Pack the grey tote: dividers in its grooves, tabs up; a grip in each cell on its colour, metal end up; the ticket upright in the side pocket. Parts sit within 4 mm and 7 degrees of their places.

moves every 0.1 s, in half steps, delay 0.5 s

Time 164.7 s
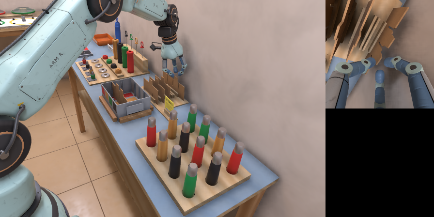C535 R517609473524596514582472549019t500482647i515509646m485509646e460525391

R500526500
R500516500t500506500i496498500m503498500
R500508500t500506500i496497500m504498500
R500504500t500505500i496497500m504498500
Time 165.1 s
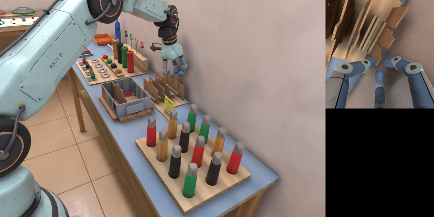C535 R518611474524596514582472549019t500482647i515509646m485509646e460526392

Rt500501500i496497500m504497500
Ri495496499m504497500
Ri494496499m505496500
Rt500500499m505496499
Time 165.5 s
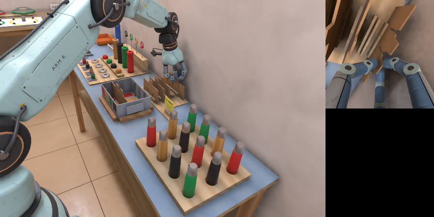C535 R519616474524596515582472549011t500487647i512507647m488507646e461529393

Rt500507497i493495496m506496496
Rt500515492i484490488m516490488
Rt500522487i475485478m524485479
Rt500523486i474484477m526484478
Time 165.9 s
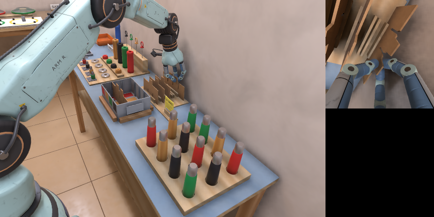C535 R519616474524596515582472549005t500489648i509506648m491506647e461529393

hold
R500496500
R500494500500502500500
R500492500
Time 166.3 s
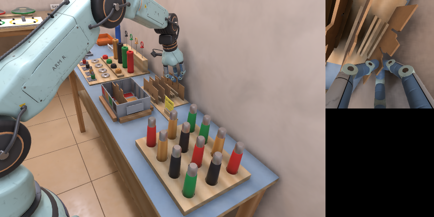C535 R519617474524596514582472549000t500490646i506505647m494505646e461529393

R500490500499500503500
R497486499498500505500
R497486499496500506500
R497482497494500508500
R492478496494500513500
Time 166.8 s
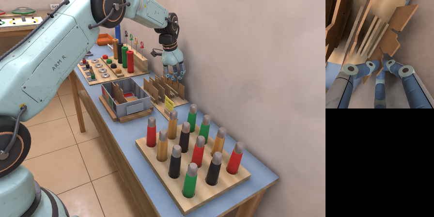C535 R519616474524596514583472549000t500491646i505505646m494505646e461529393

R490474495493500515500
R489476493492500513500
R494486496494500508500
R497494499
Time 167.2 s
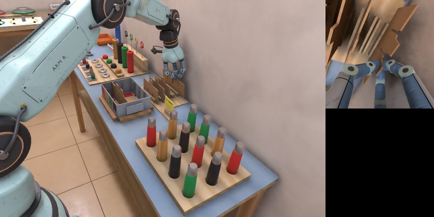C535 R518613474521597512583475549000t500491646i505504646m494505646e462529394

hold
hold
R502486499
R499466498
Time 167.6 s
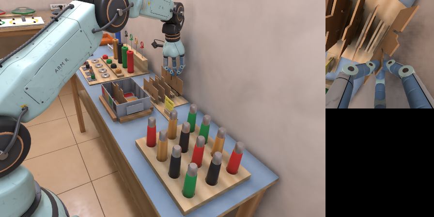C535 R516609472512599507585486550000t500491646i505504646m494504646e463532394

R487442492
R469428484501500502500
R446438468
R425456457501500504500
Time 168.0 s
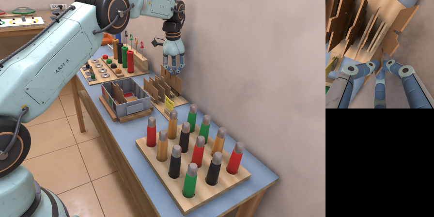C535 R515608472511599506585488551000t500491646i505504646m494504646e463533395

R414478450
R411490447499500504500
R408498446499498504500
R409504448499498504500
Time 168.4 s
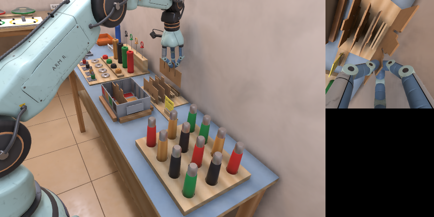C535 R513597470510599506585488550000t500491646i505504646m494504646e461527392

R412512449499500504500
R420518454499500504500
R446524468
R473524484
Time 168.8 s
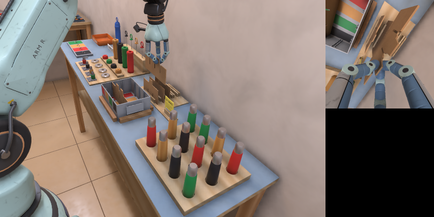C535 R495591460508599507586489550000t500491646i505504646m494504646e451508380

R492518494501500502500
hold
hold
hold
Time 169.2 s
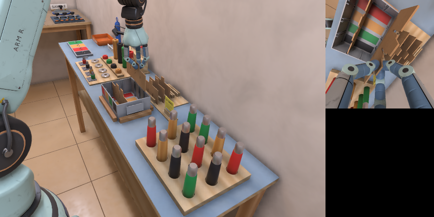C535 R477593449506599508585491551000t500491646i505504646m494504646e442498369

R500504500
R500510500498500501500
R500512500
R500514500
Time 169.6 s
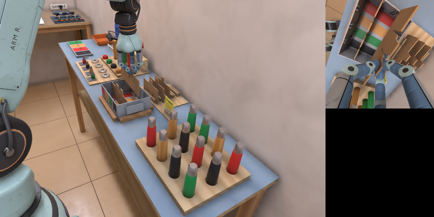C535 R473596447505600508586491551000t500491646i505504646m494504646e441497368

R501512497
R501510497
R501514497
R500518500497500499500
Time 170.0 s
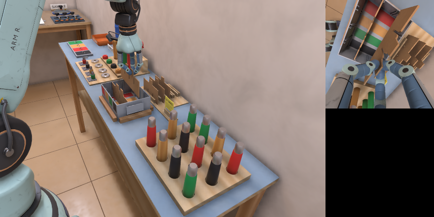C535 R473597447505600508586492551000t500491646i505504646m494504646e441497368

R499510503
hold
R500500500
hold
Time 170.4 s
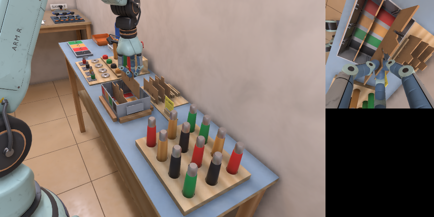C535 R473600446505600508586492551000t500491646i505504646m494504646e441498369

R500502500
R499512503497500499500
R497524503497500497500
R497534503497500497500
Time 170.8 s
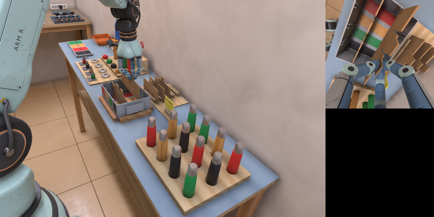C535 R473602446506600506586492551000t500491646i505504646m494504646e442498370

R499536503
R499540503
R500540500
R500534500
R500526500
